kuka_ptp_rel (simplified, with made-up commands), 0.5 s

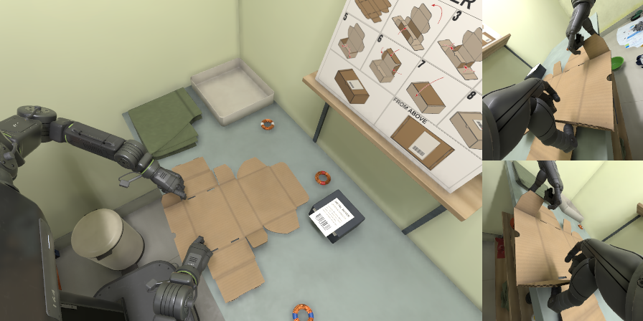R joints 6 35 -44 126 24 -53 7, 377 -36 847, 14 16 -98, 65 73 21, 28, tips 13 11 90, 13 67 92, 5 37 62, -8 34 55, -18 33 51. L joints 1 63 -34 125 57 -34 -10, 382 173 857, 12 -17 -98, -61 77 -21, 28, tips 13 -11 90, 13 -67 91, 5 -37 62, -8 -34 56, -18 -33 50. Torso joints 763. Base. Camera 418 -267 1650, 23 49 -84, 89 -45 -2

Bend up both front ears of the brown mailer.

R: PTP_REL {A1 8.15, A2 3.97, A3 0.56, A4 -9.85, A5 14.25, A6 6.17, A7 -7.67}
R: GRIP(27.8)
L: PTP_REL {A1 -1.14, A2 5.63, A3 0.03, A4 -2.08, A5 7.70, A6 5.70, A7 -5.16}
L: GRIP(28.0)
